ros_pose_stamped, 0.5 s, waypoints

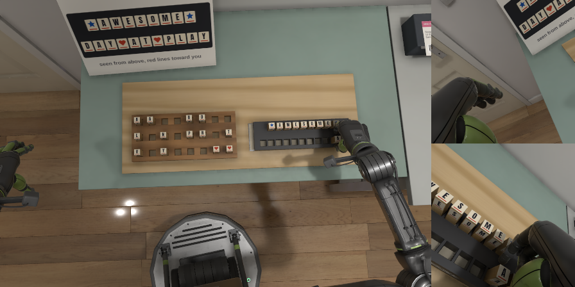R 421 -514 59, -1 0 -100, 99 -17 -1, 19, tips 15 23 124, 15 69 126, 6 45 65, -10 42 58, -22 41 52. L 480 312 244, 0 0 -100, -100 0 0, 96, tips 15 12 123, 21 -106 124, 4 -106 125, -13 -107 122, -28 -104 102. Base. Camera 329 -125 1060, 15 -3 -99, -20 -98 -1
right_pose: {position: {x: 0.4214, y: -0.5135, z: 0.0594}, orientation: {x: -0.764, y: -0.645, z: 0.002, w: 0.003}}
right_gripper: {position: 0.0189}
right_thumb: {thumb_x: 0.0148, thumb_y: 0.0229, thumb_z: 0.1244}
right_index: {index_x: 0.0149, index_y: 0.0690, index_z: 0.1257}
right_middle: {middle_x: 0.0064, middle_y: 0.0446, middle_z: 0.0648}
right_ring: {ring_x: -0.0100, ring_y: 0.0416, ring_z: 0.0576}
right_little: {little_x: -0.0221, little_y: 0.0407, little_z: 0.0521}
left_pose: {position: {x: 0.4804, y: 0.3118, z: 0.2443}, orientation: {x: 0.707, y: -0.707, z: -0.001, w: 0.000}}
left_gripper: {position: 0.0960}
left_thumb: {thumb_x: 0.0151, thumb_y: 0.0120, thumb_z: 0.1231}
left_index: {index_x: 0.0211, index_y: -0.1056, index_z: 0.1242}
left_middle: {middle_x: 0.0040, middle_y: -0.1062, middle_z: 0.1253}
left_ring: {ring_x: -0.0125, ring_y: -0.1069, ring_z: 0.1215}
left_little: {little_x: -0.0281, little_y: -0.1044, little_z: 0.1022}
base: {forward: 0.0000, left: 0.0000, turn_left: 0.000}

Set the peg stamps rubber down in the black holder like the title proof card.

right_pose: {position: {x: 0.4350, y: -0.4540, z: 0.0904}, orientation: {x: -0.764, y: -0.645, z: 0.002, w: 0.003}}
right_gripper: {position: 0.0195}
right_thumb: {thumb_x: 0.0148, thumb_y: 0.0226, thumb_z: 0.1243}
right_index: {index_x: 0.0144, index_y: 0.0713, index_z: 0.1249}
right_middle: {middle_x: 0.0065, middle_y: 0.0426, middle_z: 0.0719}
right_ring: {ring_x: -0.0099, ring_y: 0.0407, ring_z: 0.0646}
right_little: {little_x: -0.0215, little_y: 0.0393, little_z: 0.0584}
left_pose: {position: {x: 0.4801, y: 0.3118, z: 0.2445}, orientation: {x: 0.707, y: -0.707, z: -0.001, w: 0.001}}
